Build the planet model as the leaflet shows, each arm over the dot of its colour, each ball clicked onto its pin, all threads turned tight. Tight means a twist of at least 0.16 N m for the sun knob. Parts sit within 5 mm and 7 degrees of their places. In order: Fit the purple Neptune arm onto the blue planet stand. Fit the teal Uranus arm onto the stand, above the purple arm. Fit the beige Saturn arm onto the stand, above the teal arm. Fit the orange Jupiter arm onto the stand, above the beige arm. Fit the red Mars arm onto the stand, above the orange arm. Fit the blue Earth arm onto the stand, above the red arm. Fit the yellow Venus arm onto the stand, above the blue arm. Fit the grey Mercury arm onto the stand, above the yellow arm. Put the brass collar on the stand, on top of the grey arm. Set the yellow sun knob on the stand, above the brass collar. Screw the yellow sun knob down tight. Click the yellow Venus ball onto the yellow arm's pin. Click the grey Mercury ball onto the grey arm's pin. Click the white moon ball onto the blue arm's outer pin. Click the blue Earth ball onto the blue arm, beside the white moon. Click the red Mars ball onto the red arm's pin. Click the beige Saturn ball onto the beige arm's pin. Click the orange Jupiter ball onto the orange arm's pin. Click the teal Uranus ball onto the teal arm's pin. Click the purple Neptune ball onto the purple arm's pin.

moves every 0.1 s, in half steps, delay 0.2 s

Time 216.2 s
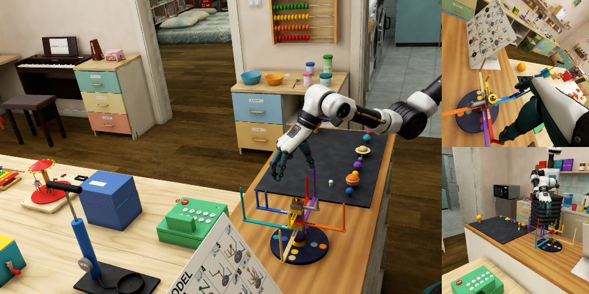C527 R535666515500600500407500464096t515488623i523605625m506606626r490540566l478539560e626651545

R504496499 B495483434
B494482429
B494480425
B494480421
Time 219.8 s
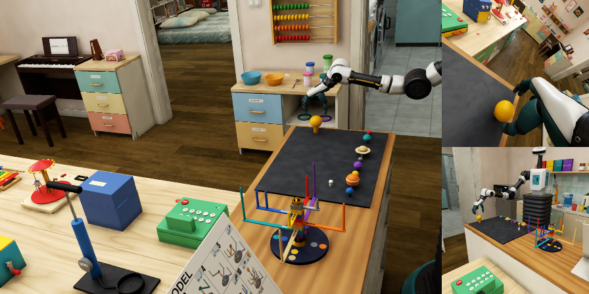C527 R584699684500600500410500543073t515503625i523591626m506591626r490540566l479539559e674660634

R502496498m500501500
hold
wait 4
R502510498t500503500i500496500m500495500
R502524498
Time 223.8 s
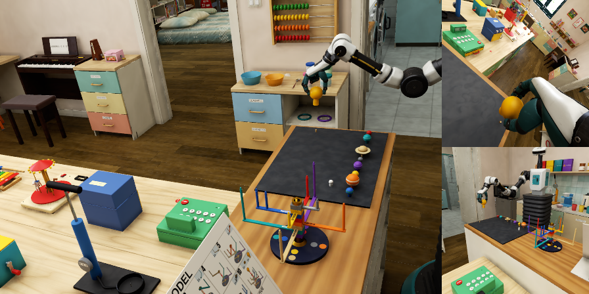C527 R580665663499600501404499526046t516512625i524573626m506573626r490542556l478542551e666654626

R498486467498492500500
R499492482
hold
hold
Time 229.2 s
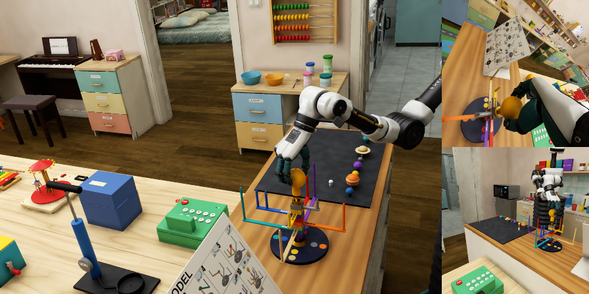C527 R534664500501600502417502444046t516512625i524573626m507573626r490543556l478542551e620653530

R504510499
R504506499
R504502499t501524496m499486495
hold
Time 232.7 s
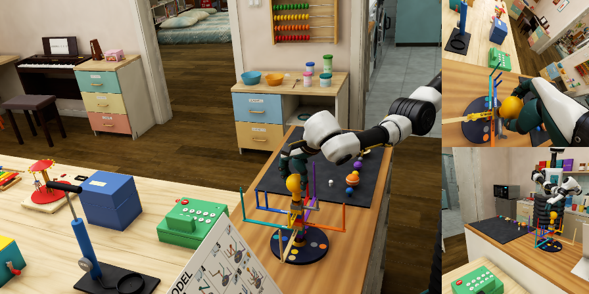C527 R534668501502600499446502584047t515512624i524573626m506574625r490543556l478542551e619634513

R504502499500476500500t499494500i500511500m500509500r500499502l500499501
R502498498500460500500t499497500i499510499m500510500r500500504l501497503
R502496498500436500500t500501500i499506499m500506500r500499504l501498505
R503494496500412502500t500503500i499500500m500501500r500498506
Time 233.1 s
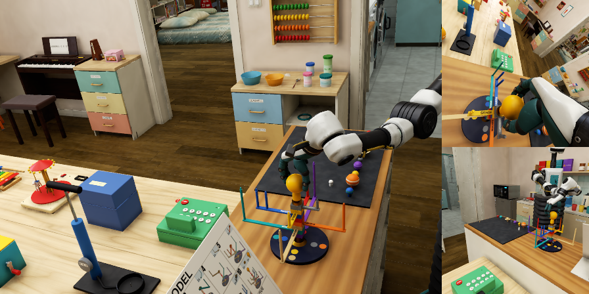C527 R534669500502600499436502577059t515507624i524582626m506581626r490542557l478541551e621640514

R502494498500398502500t500503500r500498505
R504494499502394502500i500499500r500499504l500501503
R504494499500392502500
R505496497500390502500r500500502l500500502
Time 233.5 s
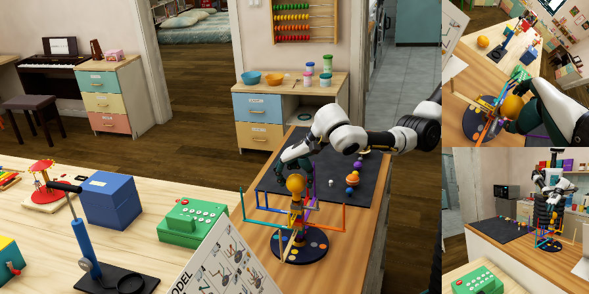C527 R534669500502600500406502535060t515509624i523584626m506584626r490540563l479539556e626650518

R502494498500390502500l500500501
R503494496500390502500l500500501
R504494499498390500500l501500501
R504494499498390500500
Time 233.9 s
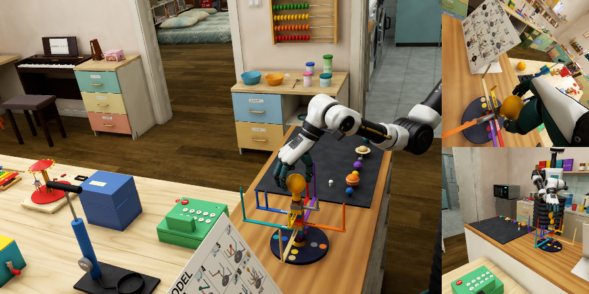C527 R534669500500600502412501452059t515510624i523584625m506584626r490540566l478540558e622655531

R504494501498394498500
R504494501498400498500
R506494501498414498500
R506494499498430500500
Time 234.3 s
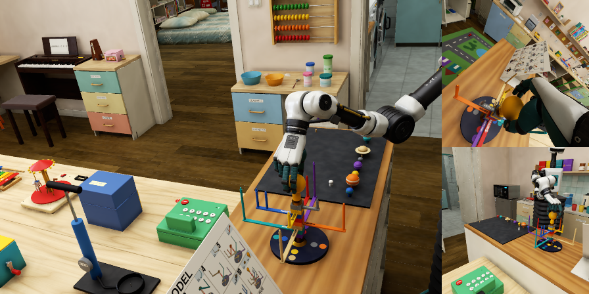C527 R534668499499600501460501408059t515510624i523584625m506584626r490540566l479540559e614648537

R504494501498448500500
R504494501498472500500
hold
hold
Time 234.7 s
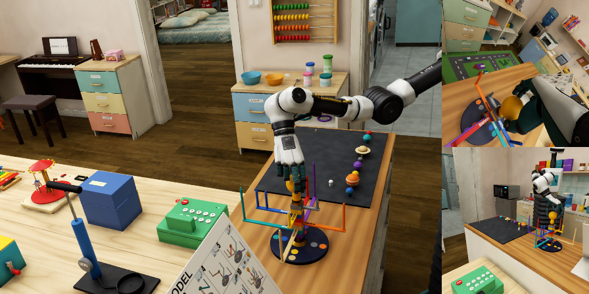C527 R534668500500600500513500401059t515510624i523584625m506584626r490540566l479540559e605629537

hold
R504498499502500500500
Rt500505500i500495500m500495500
R504496499500502500500
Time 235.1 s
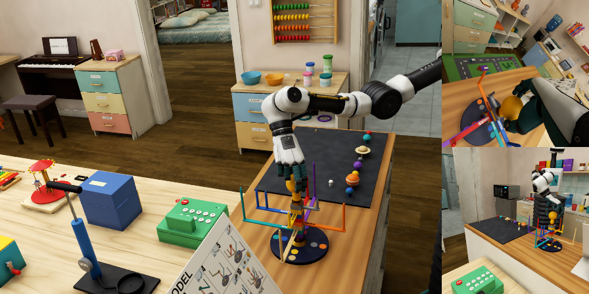C527 R534668500500600500515500401059t515510624i523584625m506584626r490540566l479540559e605629537

R504496499500508500500i500495500m500495500
R504496499500522500500t500501500i500499500m500499500
R504496499500538500500t500507499i500498500m500498499r500500499l500500499
R506496499500556500500t501515498i500495499m500494498r500500497l500500497
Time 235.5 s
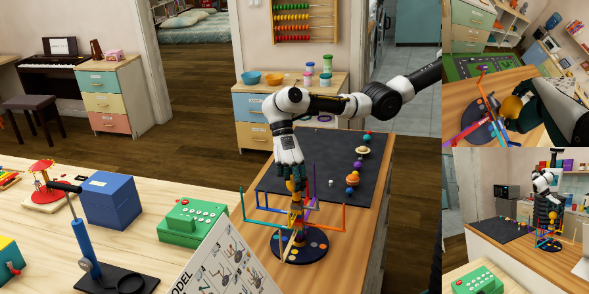C527 R534668500500600500511500401051t515513624i523579625m506579626r490540566l479540559e605630538

R506496499500572500500t502522497i499491499m500491498
R507496495500584500500t502516498i499493500m500494499r500500497
R505496495500598500500i499491499m500492499r500500497l501501498
R505496495500606500500t504512498i500493499m500494499l501501498
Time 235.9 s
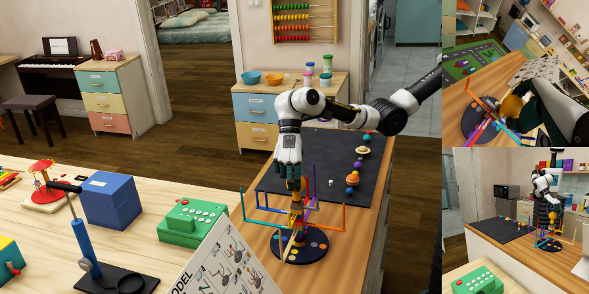C527 R534668500500600500469500405046t513516624i524578625m506578625r490540564l479540557e611644539

R505496495500612500500t504509499i500495499m500495499r500500497l501501498
R505496497502612500500t504507500i500497500m500497500r500500497l500500498
R505496497502612500500t504505500l500500498
R505498497502610500500t504504500i499498500m500498500r500501499
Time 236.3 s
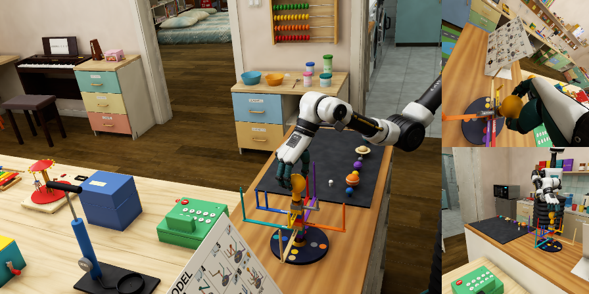C527 R534668500500600499413500450047t513515624i524577625m506577625r490540560l479541554e621656532

R505498495502612500500l500500501
R503498494502610500500t502503500r500501501
R503498494502610500500i500496499m500497499r500500502l500499502
R503498496502602498500t502506499i500495499m500496499r500500501l500500501
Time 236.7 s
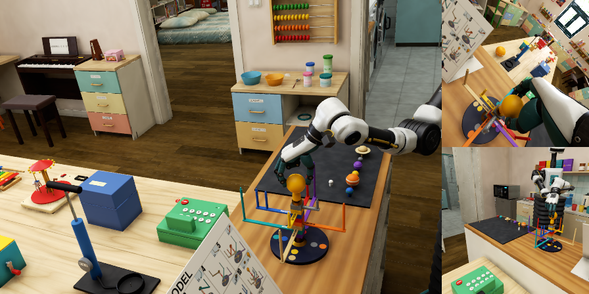C527 R535668500500600499406500534048t514515624i523579626m506578626r490541559l479541554e627651518

R503496496502586498500t503507499r500501499l500500499
R505496497502564500500t503508499i500495500m500495499
R505496497502534500500t503509499r500501498l500501498
R504496499500512500500r499501498
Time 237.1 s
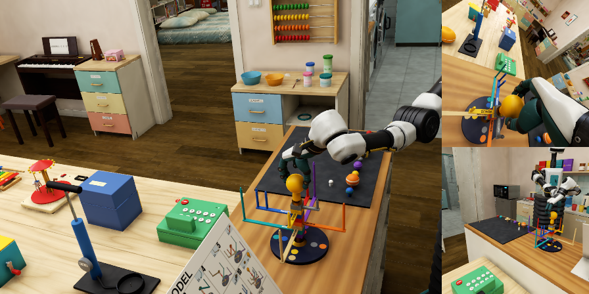C527 R534668500500600500442500581047t514515624i524578625m506578625r490542559l478540554e621637513

Rr499501498l500501498
Rt502507499
Rt501506500i499496500m500496500r500500499
R503496496500498500500t500502500i500498500m500498500l500500501
R503496496500496500500t500499500i500501500m500501500r500500501
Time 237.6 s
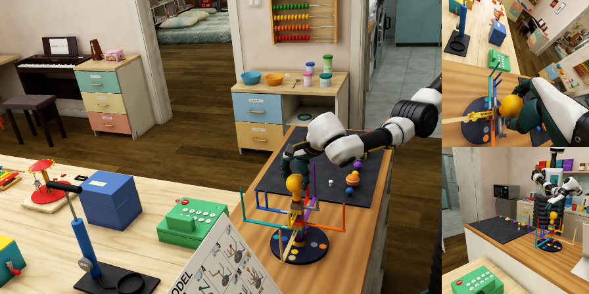C527 R535668500500600500446500584047t514515624i524578625m506578625r490543557l478542551e620635513

R503496496500484500500t500497500i500503500m500503500
R503498496500470500500t500495500i500505500m500505500
R504498499500446500500
R504496501500424500500
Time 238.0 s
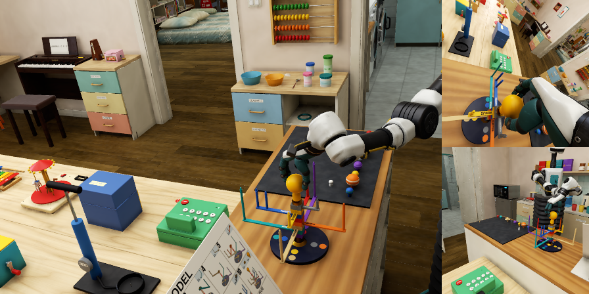C527 R534668500500600500440500580052t514513624i524581626m506580625r490543558l478542552e620636513

R504496503500408500500
R504496503500398500500t501500500r500498503l500500501
R504496501500392500500r500498504l501497503
R502496500502388502500m501500500r500499502l501499503
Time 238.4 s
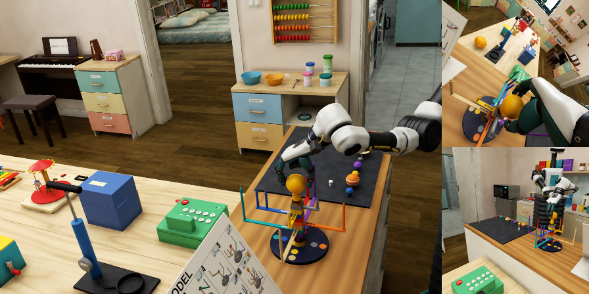C527 R535668499500600500408500538058t514510624i524584626m506583625r490543558l478542552e626649516

R502496498500388502500r500500502
R502496498500388500500r500500502l500500502
R502496498500388500500
R502496500500388500500r500500502l500500502
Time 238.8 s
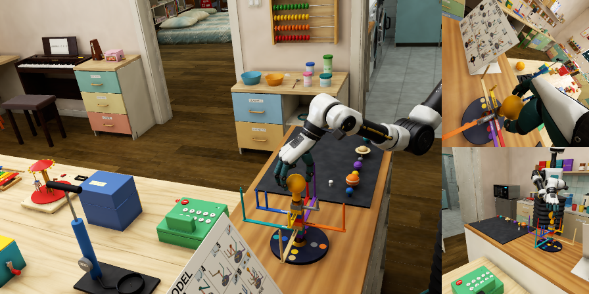C527 R535668500500600500407500463058t515510624i524584626m506583625r490541562l478540556e625656526

R504496501498392500500r500500502
R504496501498396498500r500500502l501500502
R504496499498406498500r500500502
R504494499498422498500
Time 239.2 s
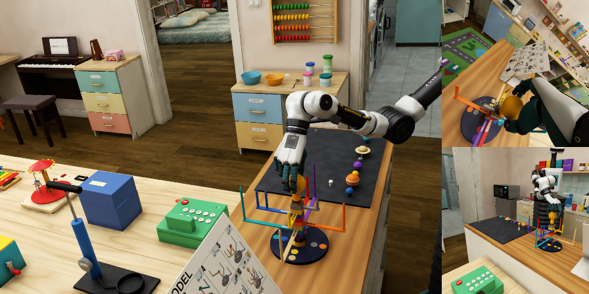C527 R534668500499600500467500406058t515510624i524584626m507583625r490541565l478540558e613647538

R504494501500440500500r500499501l500499501
R504494501500458500500
hold
R506496499500494500500
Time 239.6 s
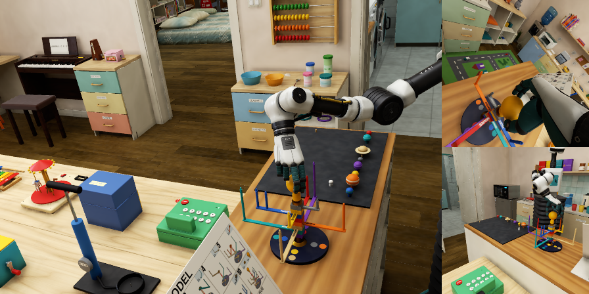C527 R534668500500600500509500400058t515510624i524584626m507583625r490540566l478539559e606634538

hold
hold
hold
hold
hold
